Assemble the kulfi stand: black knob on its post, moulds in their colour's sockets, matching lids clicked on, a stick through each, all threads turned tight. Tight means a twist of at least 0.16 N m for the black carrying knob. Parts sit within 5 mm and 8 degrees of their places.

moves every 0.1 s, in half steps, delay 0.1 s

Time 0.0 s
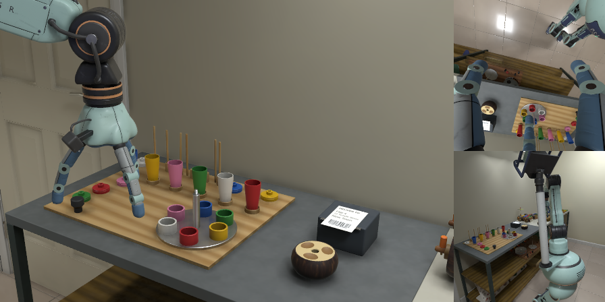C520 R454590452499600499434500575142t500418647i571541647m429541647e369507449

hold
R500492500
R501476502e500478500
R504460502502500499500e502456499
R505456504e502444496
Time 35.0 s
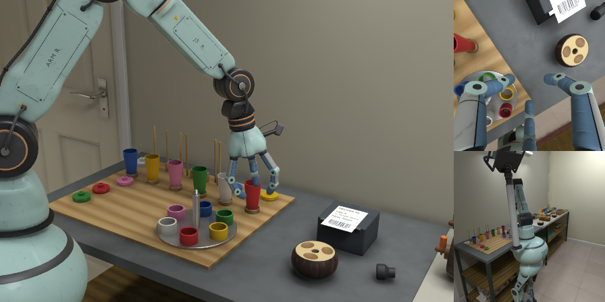C520 R523628539523597497496498400057t500464647i531518646m469518647e445511523

R596500453496494491500
R597500452497494488500
R596500453497494488500
R595500451495494489500
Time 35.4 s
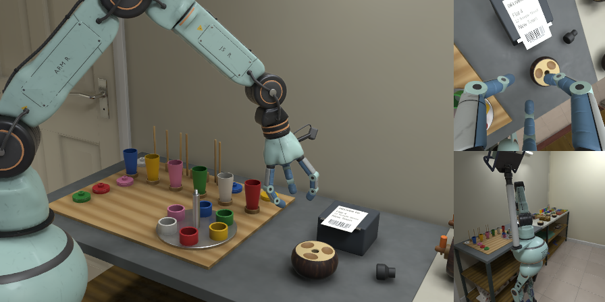C520 R544628528530595496501496400057t500464647i531518646m469518647e456519519

R593500452496494491500
R591502456498494489500
R587508458497494488500
R581518460495494489500
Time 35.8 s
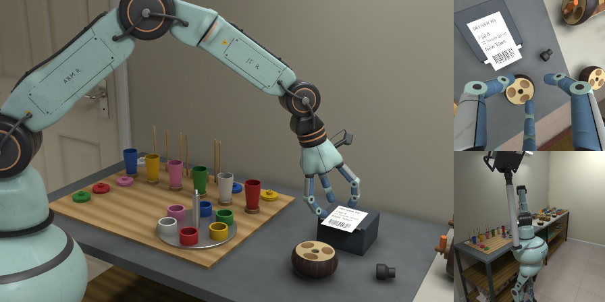C520 R564629518537593495505493400057t500464647i531518646m469518647e466529514

R573530465495494489500
R560544471495494489500
R544552479495496489500
R531556485495496489500
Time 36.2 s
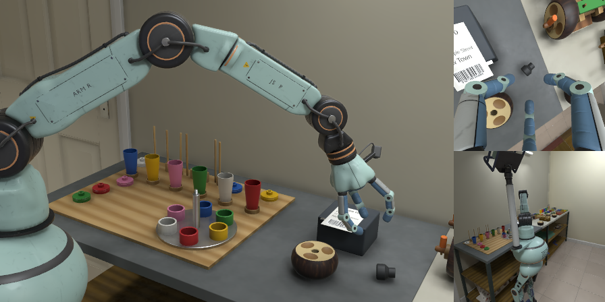C520 R579637510543590494509489401057t500464647i531518646m469518647e475541511

R519554493495494489500
R509548496496494491500
R503540498496494491500
R502526499495494489500
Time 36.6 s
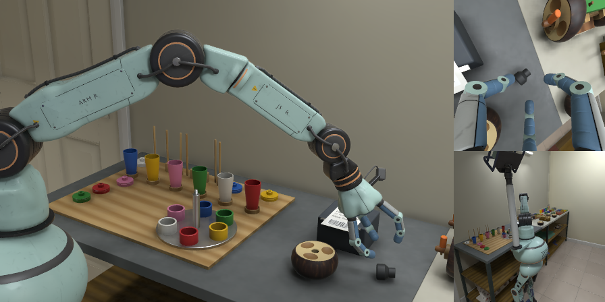C520 R583648508550586493512485402057t500464647i531518646m469518647e478547511

R500518500496496491500
R498508501498498494500
hold
hold
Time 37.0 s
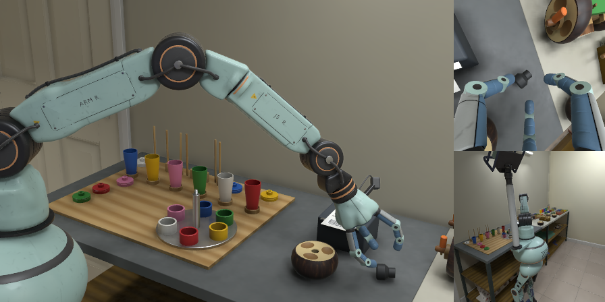C520 R583651508555583493514482402057t500464647i531518646m469518647e478547511

hold
R507518503494500502500
R512536507489500505500
R516542506
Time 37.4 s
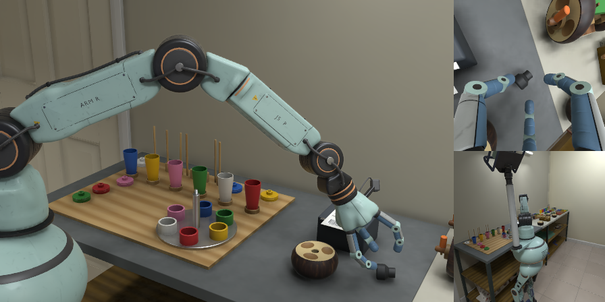C520 R584653509554584490514480403057t500464647i531518646m469518647e478549512

R517536501
R514532496
R512524497499500498500
R509512499
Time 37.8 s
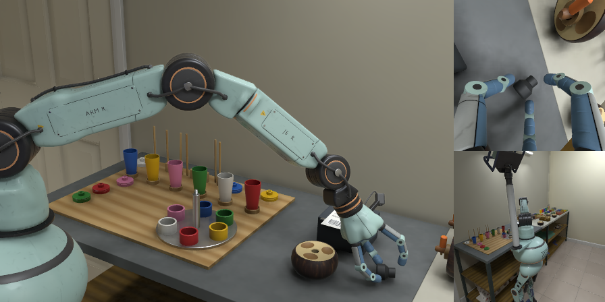C520 R587662508553584488514478404057t500464647i531518646m469518647e482559513

hold
R500500500
Rt500506500i495497500m505497500
Rt500502500i498499500m502499500
Rt500505498i494497498m506496498
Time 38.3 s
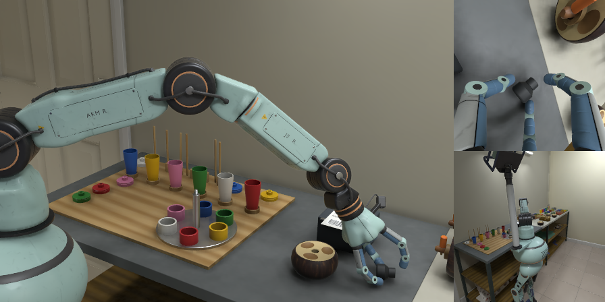C520 R588662508553584488514477404054t500465647i530517646m469518647e482560513

Rt500505500i496498500m504497500
hold
Rt500503501i498499501m503498501
Rt500504500i497498500m504498500
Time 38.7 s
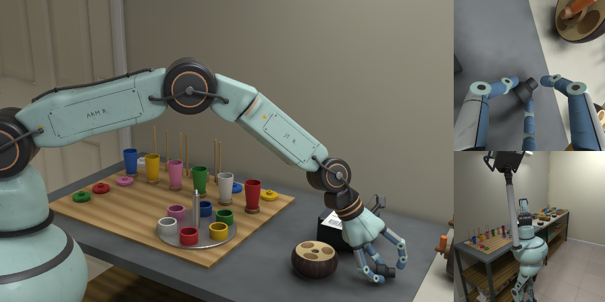C520 R588662509554584488514477404042t500471646i525515646m474514646e482560513

Rt500501500i499500500m501500500
Rt500504498i496498498m504497498
Rt500507497i493496497m508494496
Rt500509496i491494496m511493495
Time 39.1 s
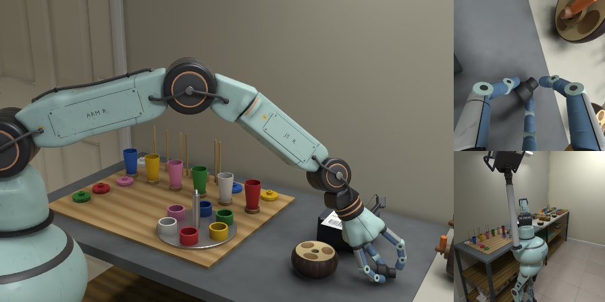C520 R588662509554584488514477404038t500473647i523514646m476514647e482560513

Rt500508497m509493496
Rm508491497
Rt500508498
Rt500505499i499500500m504493498
